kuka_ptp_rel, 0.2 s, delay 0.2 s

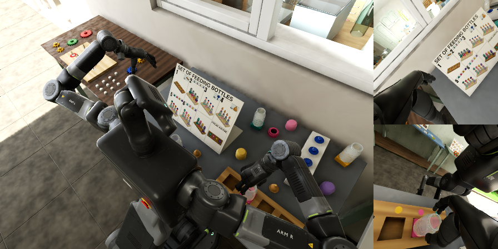R joints 67 74 -68 129 120 -97 -96, 221 -267 133, 0 0 -100, -88 48 0, 56, tips 15 9 125, 24 81 126, 6 80 125, -10 42 59, -22 41 53. L joints 99 103 -69 118 104 -77 -2, 329 433 293, 0 -1 -100, -94 34 0, 96, tips 15 12 123, 21 -106 124, 4 -106 125, -13 -107 122, -28 -104 102. Torso joints 276. Base. Camera -105 -338 974, 38 45 -81, 67 -74 -10

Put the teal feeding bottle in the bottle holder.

R: PTP_REL {A1 3.00, A2 -2.74, A3 2.02, A4 -2.83, A5 3.09, A6 -1.43, A7 4.95}
R: GRIP(58.4)
R: SET_ring({ring_x 0.1, ring_y -0.4, ring_z 1.8})
R: SET_little({little_x -0.4, little_y 0.1, little_z 1.2})
L: PTP_REL {A1 -0.03, A2 -0.06, A3 -0.02, A4 -0.06, A5 -0.03, A6 0.02, A7 -0.01}
